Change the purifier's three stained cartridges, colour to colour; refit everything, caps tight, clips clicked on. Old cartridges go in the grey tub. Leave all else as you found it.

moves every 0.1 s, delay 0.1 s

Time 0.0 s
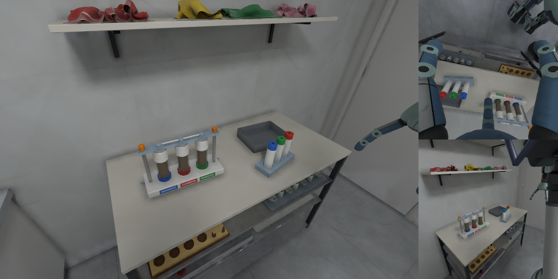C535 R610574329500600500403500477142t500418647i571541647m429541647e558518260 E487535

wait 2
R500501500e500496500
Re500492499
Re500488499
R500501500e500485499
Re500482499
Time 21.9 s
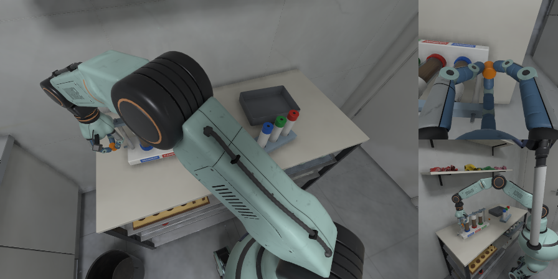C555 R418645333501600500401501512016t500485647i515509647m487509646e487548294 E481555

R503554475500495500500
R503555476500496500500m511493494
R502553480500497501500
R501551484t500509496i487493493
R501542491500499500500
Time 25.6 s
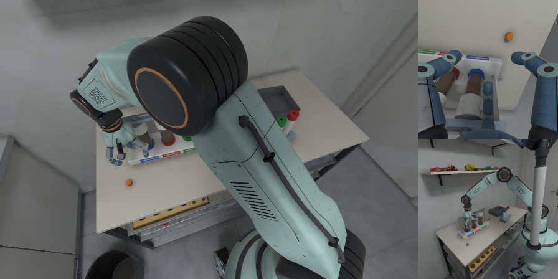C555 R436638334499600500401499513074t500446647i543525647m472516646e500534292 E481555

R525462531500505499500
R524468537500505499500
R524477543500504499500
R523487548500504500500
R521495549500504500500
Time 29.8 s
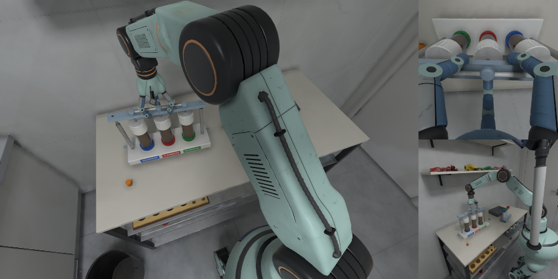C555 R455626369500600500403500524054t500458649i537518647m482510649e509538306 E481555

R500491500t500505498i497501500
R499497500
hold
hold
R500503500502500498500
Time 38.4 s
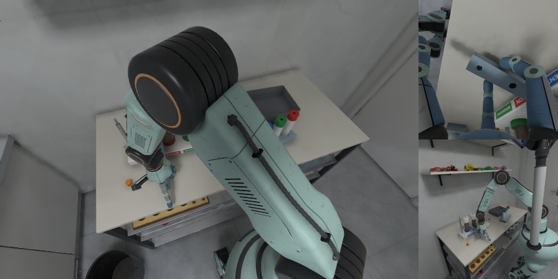C555 R460677319506600502471500596086t500400638i524514648m477513648e496540295 E481555

Rt500496497i495497499m505497499
R500499499t500497498i495497499
R500492496500500501500t500497498i495498499m504499500
R500484492499500502500t500498499
R500480491499500503500
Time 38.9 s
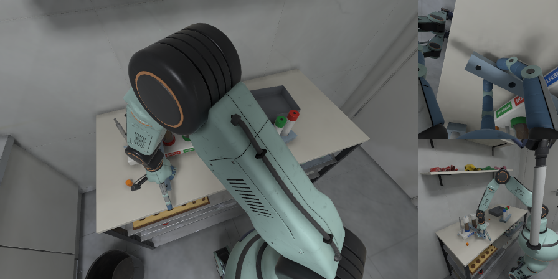C555 R460673317504600501471500596087t500394634i522511648m479511648e498537294 E481555

R500480491
R500479492499501502500t500501501i496500499
R500479494499501502500
R500479495
R499479496500500501500
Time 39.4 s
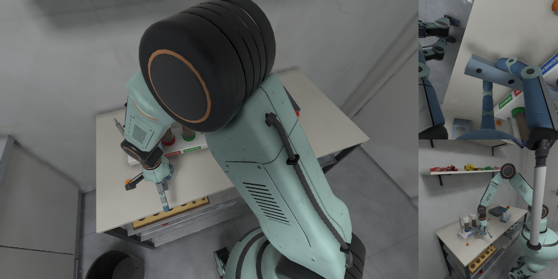C555 R460662313501600500472500596086t500395634i522512648m479511649e504529288 E481555

R499478498
R499478500
R499478501
R499478502
R498478502
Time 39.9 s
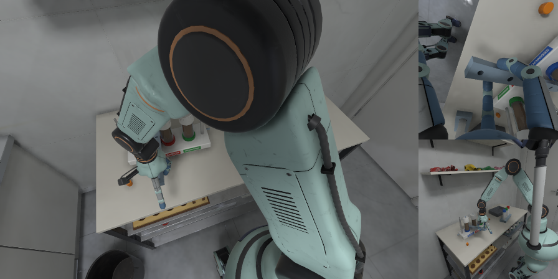C555 R459650313500600500472500596086t500396635i522512648m479511649e511523284 E481555

R499479503
R499480503
R499481503
R499488502
hold
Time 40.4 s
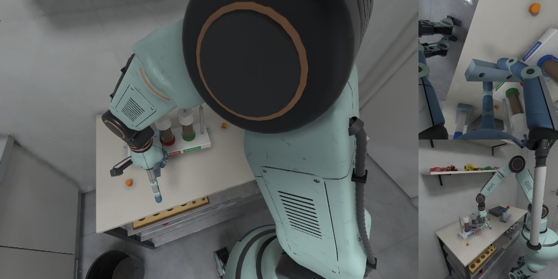C555 R458640314500600500472500596086t500396635i522512648m479511649e515520281 E481555

hold
hold
R499489502
R499478505
R498474507
R498475508
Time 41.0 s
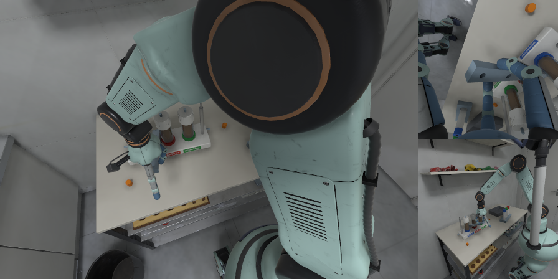C555 R458634316500600500472500596086t500396635i522512648m479511649e518518280 E481555

R497475509
R497475510
R497476511
R497476512
R496477513
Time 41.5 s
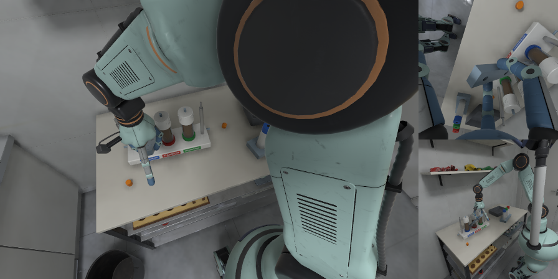C555 R456620321500600500472500596086t500396635i522512648m479511649e521517279 E481555

R496478515
R496479516
R495480516
R495480516
R496479516
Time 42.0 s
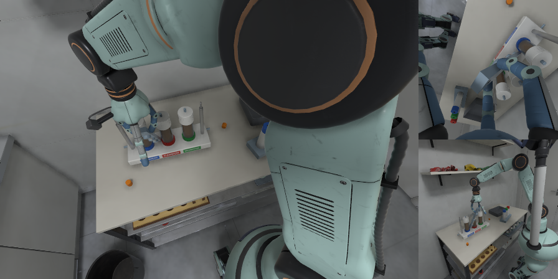C555 R454608330500600500472500596086t500396635i522512648m479511649e520518281 E481555

R496478515
R496478513
R497478512
R497480510
R498487506
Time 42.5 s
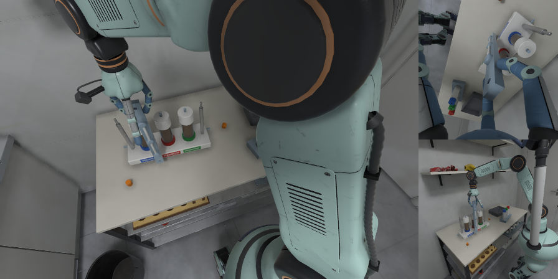C555 R452596337500600500472500596086t500396635i522512648m479511649e519519284 E481555

hold
hold
hold
R501500500
R502500499500499500500
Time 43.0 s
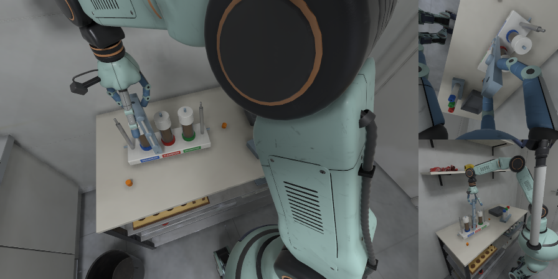C555 R452594338500600500472500596086t500396635i522512648m479511649e519519284 E481555

R503500498500497500500
R506499497500495500500
R510499495500492500500
R514500494500490500500
R519500494500488500500
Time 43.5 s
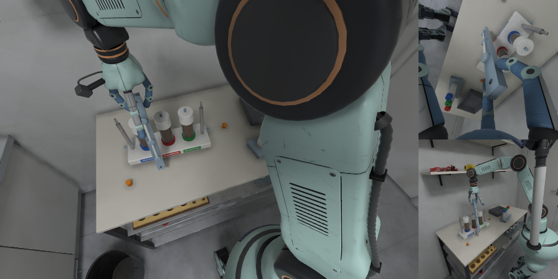C555 R455594336500600500462500593086t500396635i522512648m479511649e522517282 E481555

R523500495500485500500
R530501496500482500500
R536502497500480499500
R541502498500478499500
R545503500500477500500
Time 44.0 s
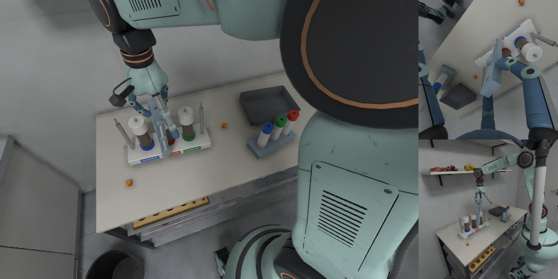C555 R471595334500600500434500575086t500396635i522512648m479511649e534512275 E481555

R549505503500476500500
R552506505500475499500
R551507506500476499500
R549508507500477499500
R546509508500478499500
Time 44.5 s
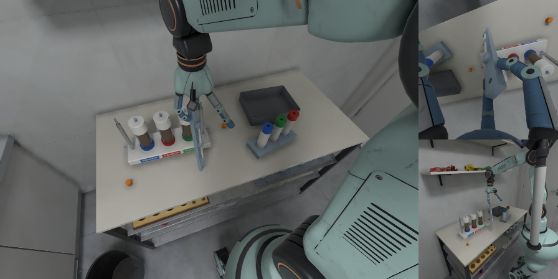C555 R498598337499600500408499539086t500396635i522512648m479511649e544509267 E481555

R542509508500479499500
R537509508500481499500
R532508507500483499500
R525507506500486499500
R519507505500488499500
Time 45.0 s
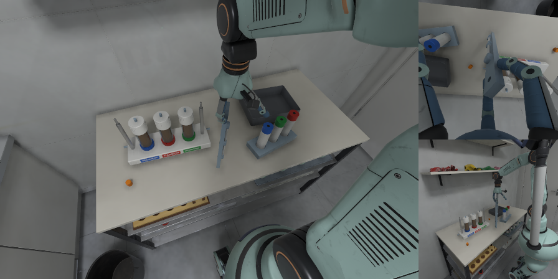C555 R519603341499600500400499503086t500396635i522512648m479511649e547508266 E481555

R514505504500491499500
R510503502501494500500
R506502501501497500500
R502501500500499499500
R500500501
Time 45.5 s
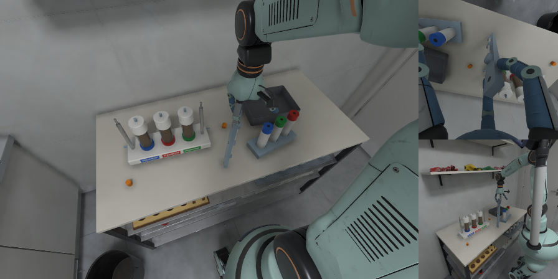C555 R525606343500600500400500490086t500396635i522512648m479511649e547508266 E481555

R500500501
hold
hold
R493502499500500498500
R485504498500499496500
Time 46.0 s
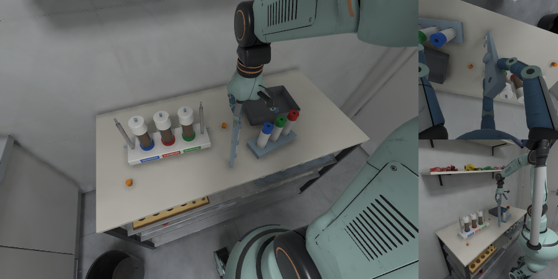C555 R525606343501600500400501491086t500396635i522512648m479511649e546509267 E481555

R482504499501499495500
R482503499501500495500
R483501498500500495500
R483500498500500496500
R482500499500500497500
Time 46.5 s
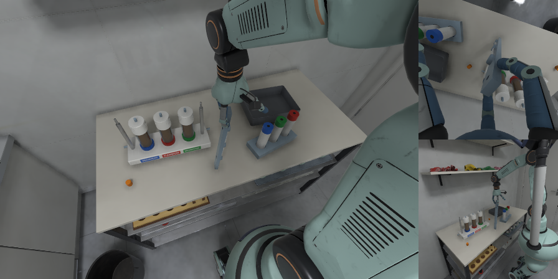C555 R516608342511599501401511490086t500396635i522512648m479511649e543510271 E481555

R482500499500500497500
R483500498501500497500
R483501498501500497500
R482501498500500497500
R481502499500500497500
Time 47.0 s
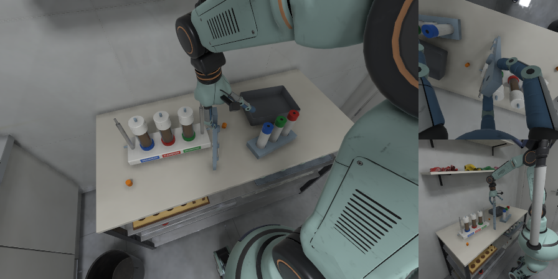C555 R506608341517599502402517490086t500396635i522512648m479511649e539511274 E481555

R476504498500500497500
R469506497500500497500
R466508497500500497500
R465511498
R465513497
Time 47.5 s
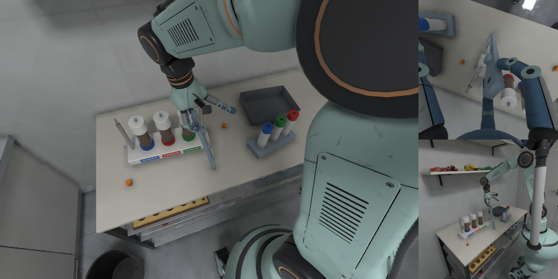C555 R491610340523597502403523490086t500396635i521512648m479511649e529515281 E481555

R466514497
R467516497500500501500
R468518497
R468519497
R469520498
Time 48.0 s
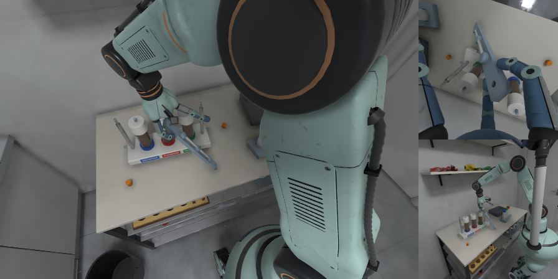C555 R472619338523597502403523490086t500396635i522512648m479511649e517521286 E481555

R470522498
R471523497
R473524498
R474526498
R476527498
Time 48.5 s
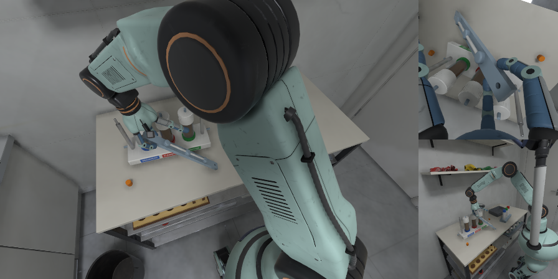C555 R456631336523597502403523490086t500396635i522512648m479511649e504531291 E481555

R477528498
R480529498
R483529498
R488530499
R492531500
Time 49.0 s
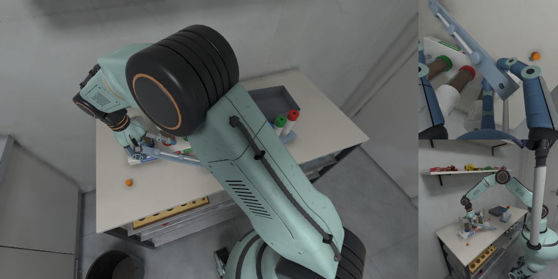C555 R445648335523597502403523490086t500396635i522512648m479511649e493542295 E481555

R496532499
R498534499
R499536500
R500537501
R500536500
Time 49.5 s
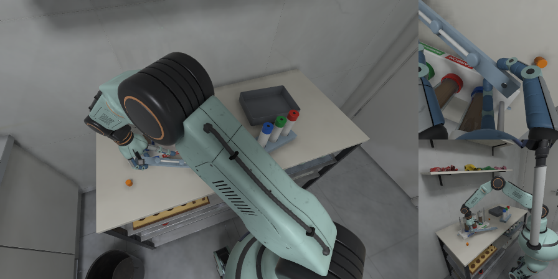C555 R443667335523597502403523490086t500396635i522512648m479511649e487553299 E481555

R500534500
R500528500
R500521500
R500514500
R500510500
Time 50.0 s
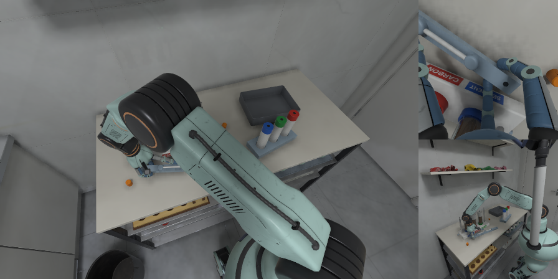C555 R443682335523597502403523490086t500396635i522512648m479511649e483561301 E481555

R500506499
hold
Rt500499499
hold
Ri504502500m498501500
Rt500499499i503502499m496502500
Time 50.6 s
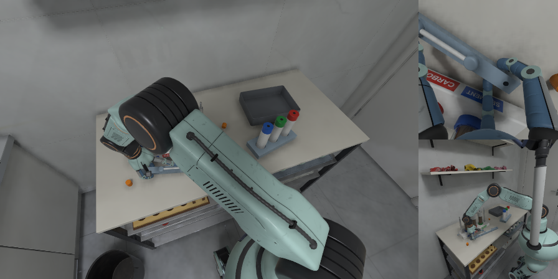C555 R443684335522597502403522490086t500395634i522512648m479511649e482562301 E481555

Ri503502499
Ri504502500
Ri504503501
Ri503502501m500501501
Rm501500501
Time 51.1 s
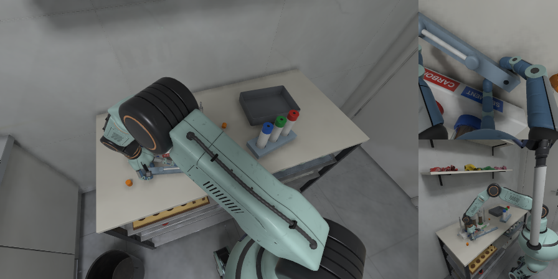C555 R443684335522597502403522490093t500394633i527515648m477512649e482562301 E481555

Ri503502501m502499501
Ri503502501m503499500
Ri504502501m503499500
Rm502499499
Ri504502501m500500499
Rm499500499
R500500500m498501500
R500492500i503502501
R500484500i502502501
R501478496i499500499m499501499
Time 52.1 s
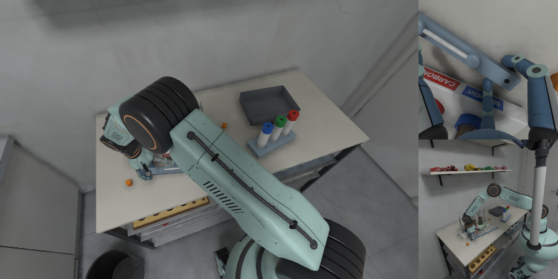C555 R443682335522597502403522490095t500394633i531517649m478512648e483560301 E481555

R502477494i500500499m498502499
R501486495m498502499
R501496498i500500499
Rm499501499
Ri499500499
